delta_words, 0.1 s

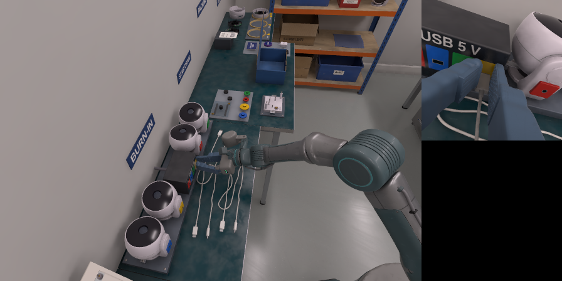R -88 791 600, -92 34 21, 22 -2 98, 14. Base. Camera 866, -4 75 66, 100 6 0

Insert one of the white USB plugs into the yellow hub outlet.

R left 15 up 1 away 3 tipleft 1 close 14 B500500500
